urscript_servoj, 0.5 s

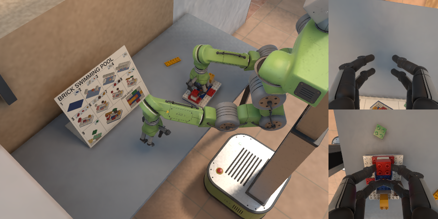R joints -43 -12 93 24 49 -133 87, 405 104 88, 0 0 -100, 100 9 0, 24, tips 19 -19 146, 18 21 146, -18 4 141, -18 -5 141. L joints 37 -22 89 40 52 -138 -70, 406 447 69, 0 0 -100, -8 100 0, 39, tips 19 27 147, 18 -28 146, -18 -27 146, -18 27 146. Torso joints 623. Base. Camera -45 920 1249, 36 -44 -82, -77 -64 0
servoj([-0.7483, -0.2070, 1.6205, 0.4254, 0.8551, -2.3231, 1.5188]) # right
rq_move(206) # right
set_thumb([0.019, -0.019, 0.146]) # right
set_index([0.018, 0.021, 0.146]) # right
set_middle([-0.018, 0.004, 0.141]) # right
set_ring([-0.018, -0.005, 0.141]) # right
servoj([0.6531, -0.3786, 1.5596, 0.7017, 0.9125, -2.4026, -1.2297]) # left
rq_move(177) # left
set_thumb([0.019, 0.027, 0.147]) # left
set_index([0.018, -0.028, 0.146]) # left
set_middle([-0.018, -0.027, 0.146]) # left
set_ring([-0.018, 0.027, 0.146]) # left
set_torso([0.623])
set_base([0.000, 0.000, 0.0000])

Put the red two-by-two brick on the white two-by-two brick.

servoj([-0.7506, -0.2151, 1.6054, 0.4360, 0.8416, -2.3026, 1.5070]) # right
rq_move(235) # right
set_thumb([0.019, 0.016, 0.126]) # right
set_index([0.018, -0.029, 0.112]) # right
set_middle([-0.018, -0.026, 0.118]) # right
set_ring([-0.018, 0.026, 0.118]) # right
servoj([0.6530, -0.3765, 1.5581, 0.7005, 0.9122, -2.4022, -1.2298]) # left
rq_move(176) # left
set_index([0.018, -0.028, 0.147]) # left
set_base([0.000, 0.000, -0.0003])
